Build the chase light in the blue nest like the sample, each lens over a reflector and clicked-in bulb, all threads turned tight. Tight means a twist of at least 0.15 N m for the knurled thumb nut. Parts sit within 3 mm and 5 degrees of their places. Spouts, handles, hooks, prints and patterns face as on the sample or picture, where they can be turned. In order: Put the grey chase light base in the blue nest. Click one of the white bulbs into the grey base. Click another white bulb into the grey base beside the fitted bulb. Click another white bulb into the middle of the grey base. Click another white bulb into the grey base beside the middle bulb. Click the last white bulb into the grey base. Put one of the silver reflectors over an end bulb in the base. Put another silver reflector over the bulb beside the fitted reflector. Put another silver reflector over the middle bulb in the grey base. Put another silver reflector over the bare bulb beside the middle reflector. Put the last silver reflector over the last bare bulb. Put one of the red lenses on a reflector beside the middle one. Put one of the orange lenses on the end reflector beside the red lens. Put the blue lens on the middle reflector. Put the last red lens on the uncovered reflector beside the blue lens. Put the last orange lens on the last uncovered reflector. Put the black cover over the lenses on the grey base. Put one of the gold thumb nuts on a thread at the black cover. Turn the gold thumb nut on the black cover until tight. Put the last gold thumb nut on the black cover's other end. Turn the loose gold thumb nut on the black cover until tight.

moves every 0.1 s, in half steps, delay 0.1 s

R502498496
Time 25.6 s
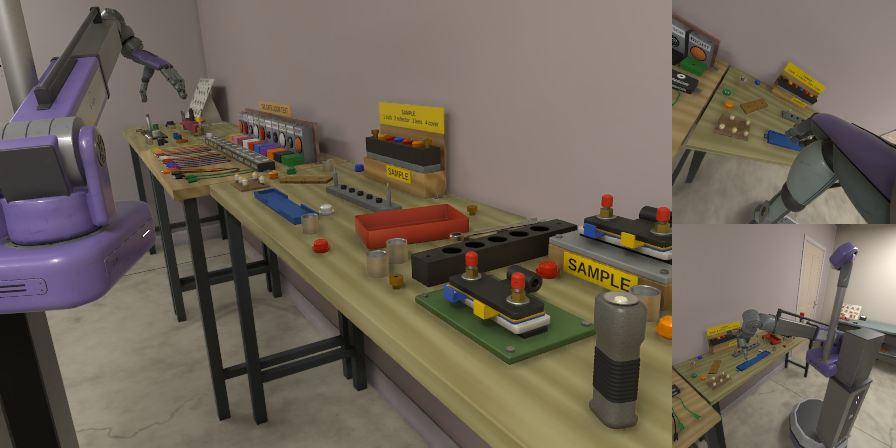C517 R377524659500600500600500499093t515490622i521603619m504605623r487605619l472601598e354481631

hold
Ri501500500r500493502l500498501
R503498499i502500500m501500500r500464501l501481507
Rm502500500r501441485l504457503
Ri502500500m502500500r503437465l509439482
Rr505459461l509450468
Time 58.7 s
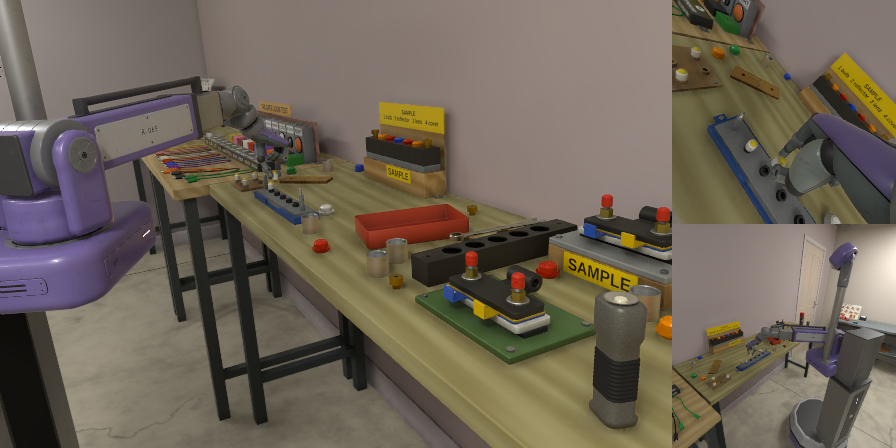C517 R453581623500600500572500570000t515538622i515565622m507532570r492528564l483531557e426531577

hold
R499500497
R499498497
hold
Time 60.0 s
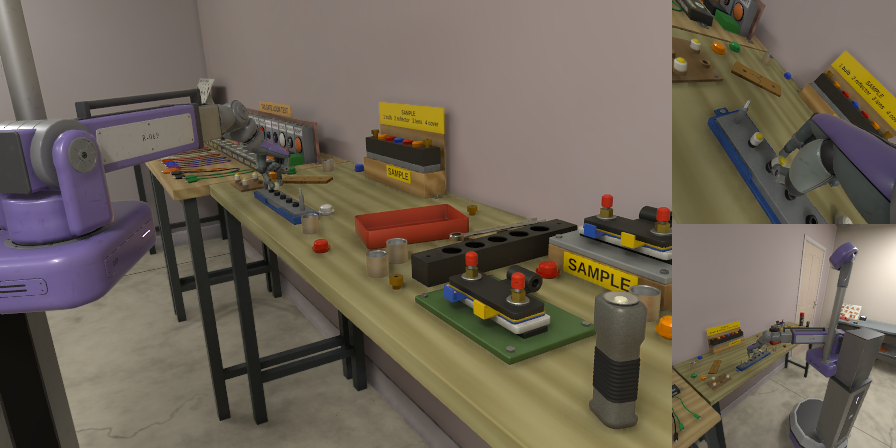C517 R453585623503600504571495570000t515538622i515565622m507532570r492528564l483531557e424536575

R499506497
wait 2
R501498498
Rt502517492i502484496r499501499
R501504498t504528484i505471490m500500502r499501500l501500502
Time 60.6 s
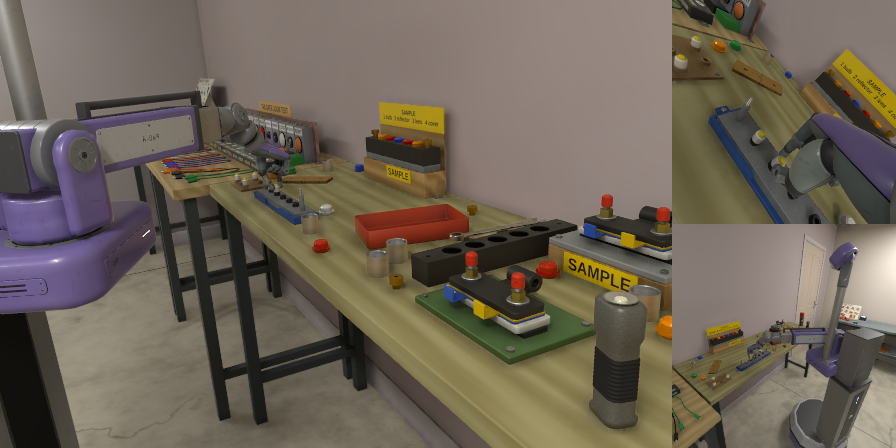C517 R453586623503600505571495570000t515538622i515565622m507532570r492528564l483531557e424537575

R501510498t506537476i507461483m500500501
R501514498r500500499l501500501
R501518498i508461482m500500499r500500498
R500522500t506534478i507460482
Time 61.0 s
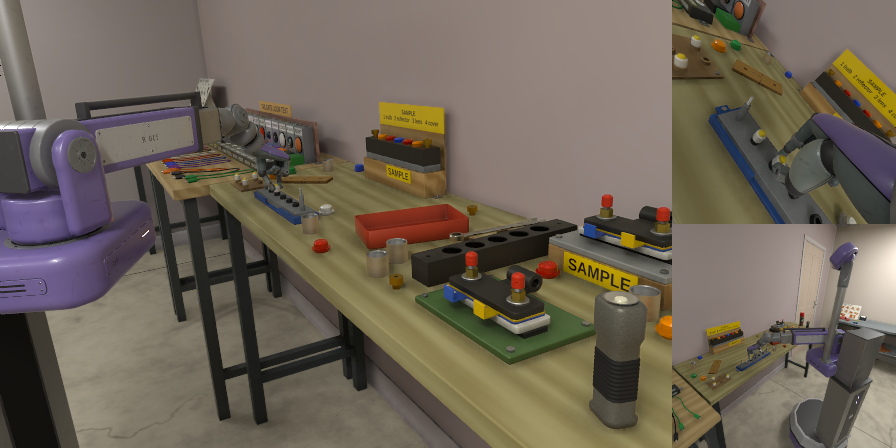C517 R453587623503600505571494570000t515541620i516565623m507532572r492529565l483531557e424538575

R500526500
R503524499
hold
hold
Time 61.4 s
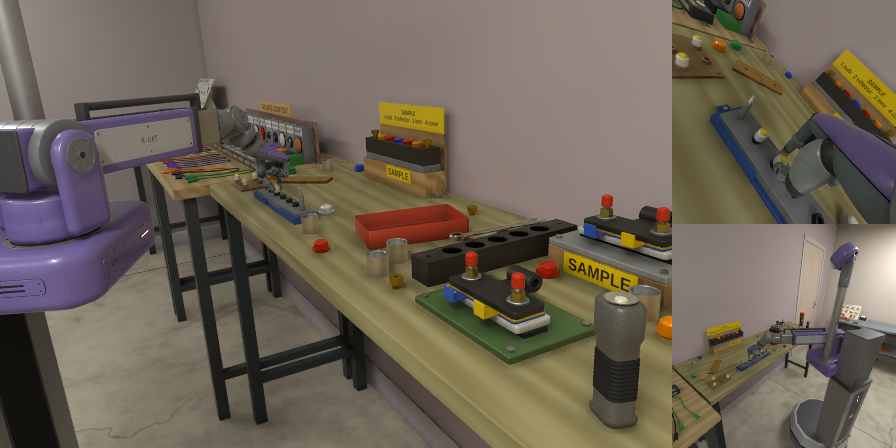C517 R452588623504600506571494570000t515541620i515565623m507532571r492529565l483531557e424538575

R503512499
R503502499t504526486i505468489m500500499l501500500
R502502501t501509496i501489498m500500499r500500499l501500500
R503502499t500500499i500501500m500500501r500500501l500500501
R501502498t500501499i499502500m500500501r500500501l500500501
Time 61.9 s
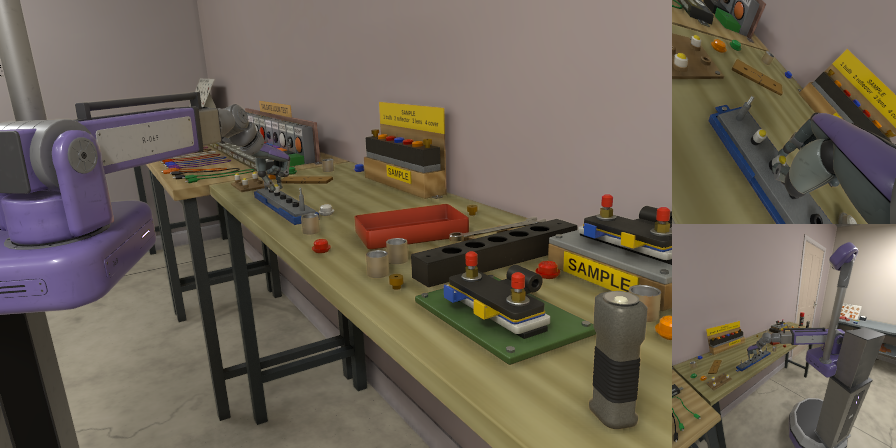C517 R453587623503600505572494570000t515538621i516564623m507532570r492529565l483531557e424538575

Rt500501499i500502500r499500500
Ri500502500r500500499
Rt500499499i500503500
R501496498t500498499i500505500
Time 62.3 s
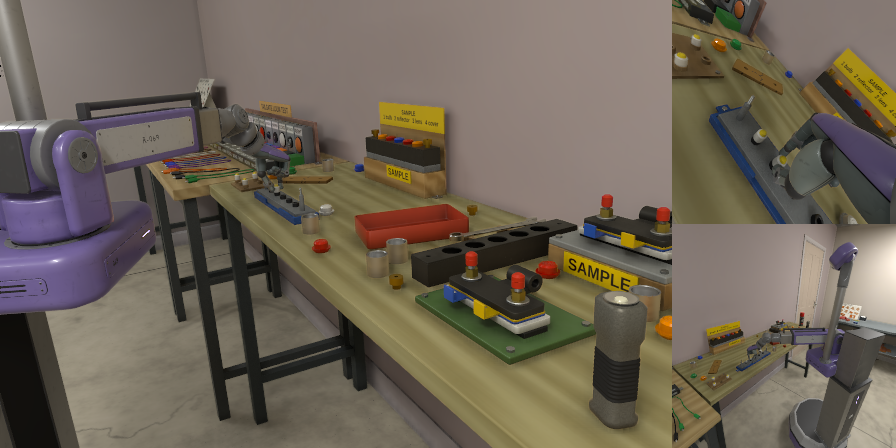C517 R453588623503600505571495570000t515537620i516567623m507532571r492529565l483531557e424538575

R501480498t500497500i500503500
R500458500497500501500i500501500
R494434508497500503500t500497501i499498500m500500503r500500502l500500502
R487424520497500503500t500494501r499501505
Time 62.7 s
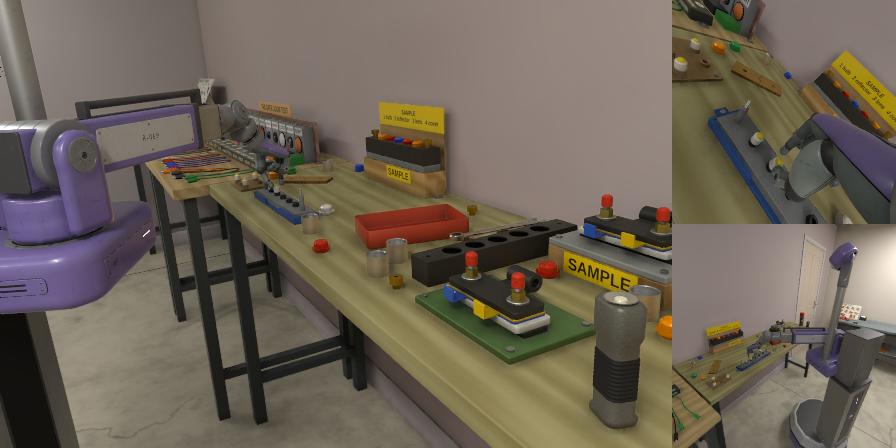C517 R453582623502600503572496570002t515535620i516570623m507532571r493529565l483531557e424531576

R474444543497490501500t500494501i500498500m500502510r499501506l500501508
R463472565497478501500t500495501i500498500m500502507l500500506
R458496576497468503500t500497501r499502507l500501505
R459506574497464503500m500501503r500501506
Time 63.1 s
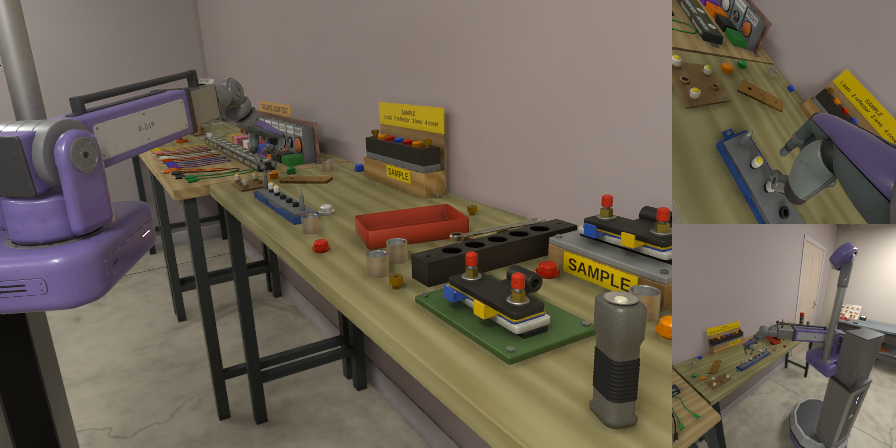C517 R446573636501600500562499579007t515528621i515568623m507534580r492530573l482531564e423524587

R457512573499464502500m499501503l500501502
R458514571502464501500l500501506
R458514571502464501500m500501503
R458514571502464501500m500501503
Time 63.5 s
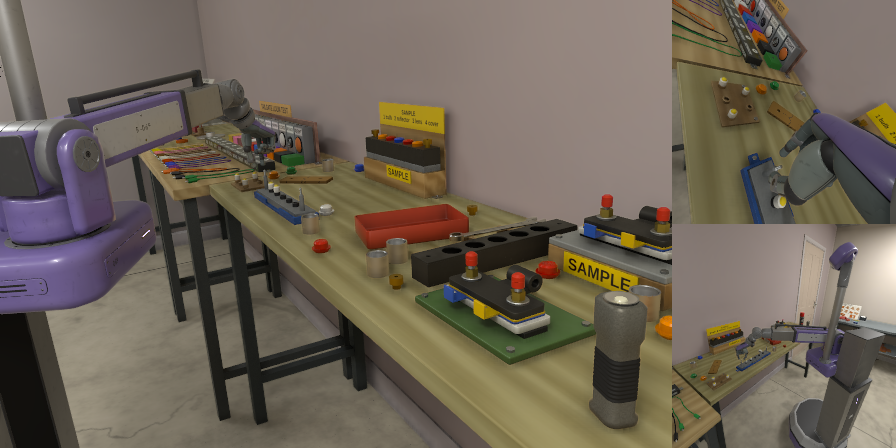C517 R438575649500600499542500591009t515528622i515567623m506535582r492531577l482532568e422526600

R457514573502462501500m500501503
R458514571502464501500m500501503
R460514567502470501500
R464516563502478501500
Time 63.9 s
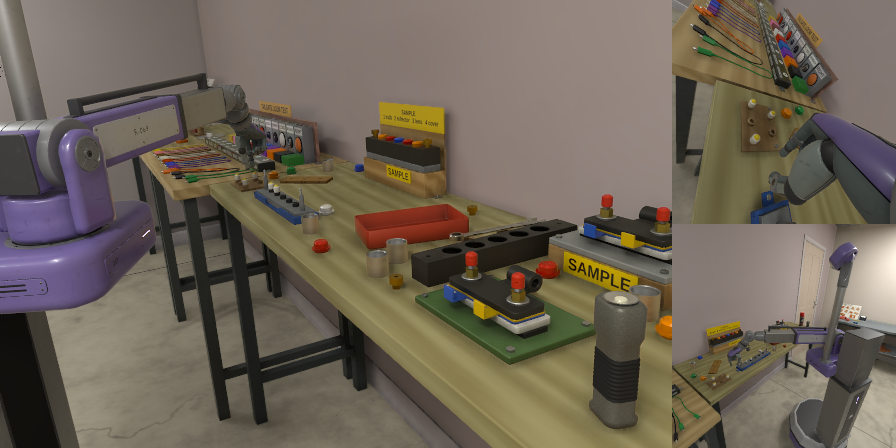C517 R429578664500600499518500598009t515527622i515567623m506536586r492531578l482532570e420529614

R473518547
R482516531
R492508514
hold
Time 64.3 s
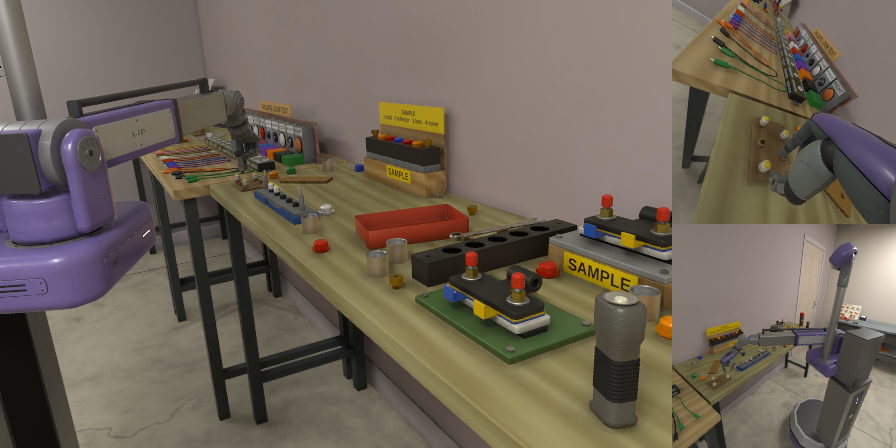C517 R424582674500600500511500599009t515528622i515567623m507536587r492531578l482532570e418532621

R501498498
hold
R501498498500498500500
hold
R501498498500500500500
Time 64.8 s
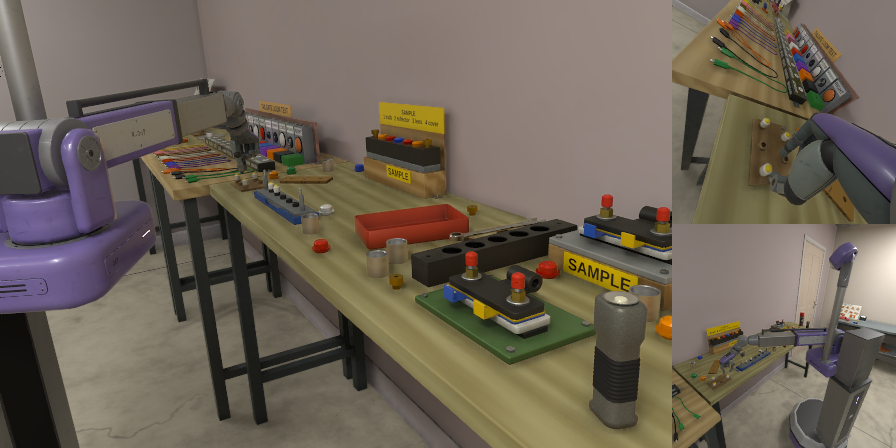C517 R424582674500600500510500599009t515528622i515567623m507536587r492531578l482532570e419532621

hold
hold
R499508497
R499518497
R499526497
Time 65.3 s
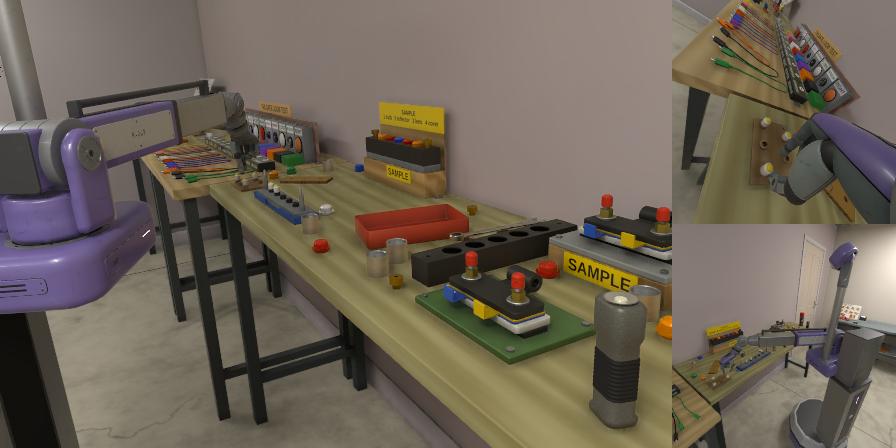C517 R423585674500600500510500599009t515528622i515567623m507536587r492531578l482532570e418533621

R501528498
R501526498
R501518498t500501500
R501514498t500505500i500497500
